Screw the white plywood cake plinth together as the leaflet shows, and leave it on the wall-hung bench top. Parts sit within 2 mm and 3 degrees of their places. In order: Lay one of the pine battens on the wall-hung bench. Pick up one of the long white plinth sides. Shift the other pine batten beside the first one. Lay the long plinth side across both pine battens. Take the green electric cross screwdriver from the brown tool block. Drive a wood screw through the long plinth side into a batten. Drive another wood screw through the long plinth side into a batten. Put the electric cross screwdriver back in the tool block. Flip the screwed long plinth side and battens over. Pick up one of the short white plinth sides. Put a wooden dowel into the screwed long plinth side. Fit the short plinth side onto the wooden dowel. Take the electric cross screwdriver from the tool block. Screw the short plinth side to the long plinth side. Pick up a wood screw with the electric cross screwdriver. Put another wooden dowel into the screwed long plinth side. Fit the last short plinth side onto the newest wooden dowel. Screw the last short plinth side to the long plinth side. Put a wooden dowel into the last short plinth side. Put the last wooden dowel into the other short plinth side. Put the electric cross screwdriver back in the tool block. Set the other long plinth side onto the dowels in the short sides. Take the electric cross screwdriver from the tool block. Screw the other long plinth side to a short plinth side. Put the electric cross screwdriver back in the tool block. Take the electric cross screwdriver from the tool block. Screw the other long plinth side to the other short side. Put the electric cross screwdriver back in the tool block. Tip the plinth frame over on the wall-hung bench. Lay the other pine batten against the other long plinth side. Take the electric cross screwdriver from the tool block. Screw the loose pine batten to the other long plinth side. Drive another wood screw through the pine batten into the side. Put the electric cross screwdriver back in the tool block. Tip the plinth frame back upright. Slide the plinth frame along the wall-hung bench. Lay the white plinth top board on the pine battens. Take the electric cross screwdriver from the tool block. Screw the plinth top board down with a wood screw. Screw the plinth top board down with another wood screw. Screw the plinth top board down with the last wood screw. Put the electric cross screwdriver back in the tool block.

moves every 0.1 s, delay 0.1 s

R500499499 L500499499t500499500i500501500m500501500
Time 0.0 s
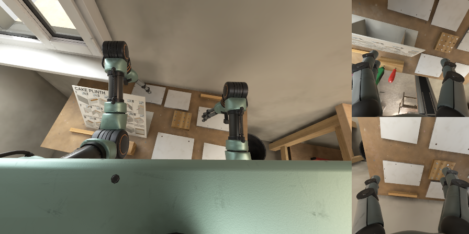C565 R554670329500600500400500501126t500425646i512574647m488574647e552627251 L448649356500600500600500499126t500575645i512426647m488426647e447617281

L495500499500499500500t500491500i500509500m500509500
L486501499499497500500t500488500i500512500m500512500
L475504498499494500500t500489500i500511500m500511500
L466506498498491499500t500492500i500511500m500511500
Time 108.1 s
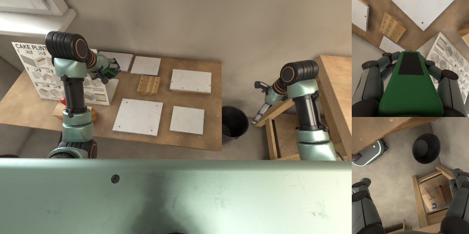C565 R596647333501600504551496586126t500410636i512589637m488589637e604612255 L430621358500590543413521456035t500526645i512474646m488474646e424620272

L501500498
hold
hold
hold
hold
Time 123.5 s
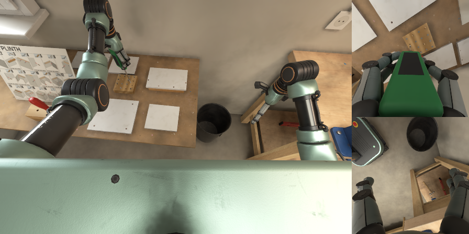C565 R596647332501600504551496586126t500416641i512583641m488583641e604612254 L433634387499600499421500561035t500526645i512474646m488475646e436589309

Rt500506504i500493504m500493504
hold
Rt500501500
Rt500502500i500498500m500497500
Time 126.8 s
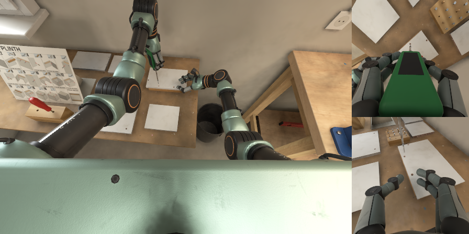C565 R506663377423554532538500592026t500478646i512521646m488521647e554617279 L474632385498600499435500576035t500526645i512474646m488475646e460586308

hold
R500501499
R500505499
R500509499
R500511498
R500511498
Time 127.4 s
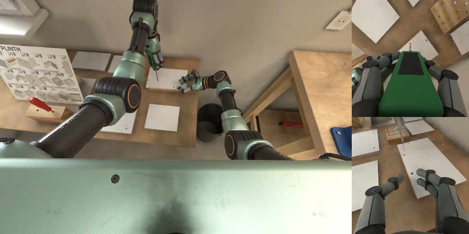C565 R506666377423554532538500592026t500478646i512521646m488521647e554617280 L474632385498600499435500576035t500526645i512474646m488475646e460586308

R500509499
R500506499
R500503499
hold
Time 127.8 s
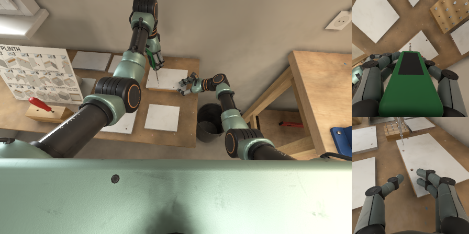C565 R506670377423554532538500592026t500478646i512521646m488521647e555616281 L474632385498600499435500576035t500526645i512474646m488475646e460586307

hold
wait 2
R499499498 L500499498
L499501497501501500500
L499502496
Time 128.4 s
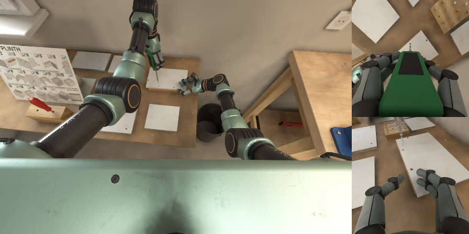C565 R506671377423554532538500592026t500478646i512521646m488521647e554616281 L474633385498600499435500576035t500526645i512474646m488475646e460587307

hold
L500498498
L500498499
hold
hold
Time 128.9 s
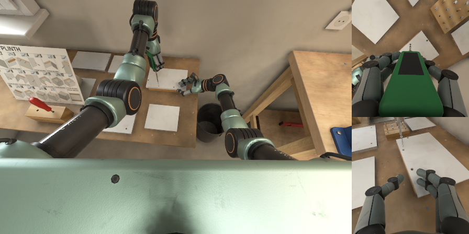C565 R506671377423554532538500592026t500478646i512521646m488521647e554616281 L474634384498600499436500577035t500526645i512474646m488475646e460588307

hold
L499498498
L499500498
L499502499
